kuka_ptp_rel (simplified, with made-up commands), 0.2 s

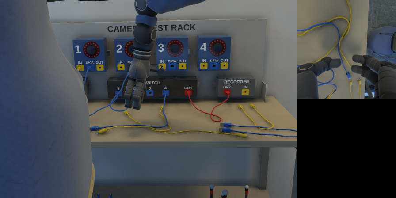R joints 95 55 -110 112 -67 1 -17, 683 -303 894, 0 16 -99, -96 28 4, 26, tips 0 -25 158, 15 24 160, -15 24 160. Torso joints 746. Camera -501 -284 1294, 95 -5 -30, -6 -100 -3

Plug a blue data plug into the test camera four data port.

PTP_REL {A1 -0.71, A2 -5.60, A3 0.34, A4 -0.40, A5 -0.12, A6 -0.10, A7 -4.37}
GRIP(26.1)
SET_torso({t1 3.0})
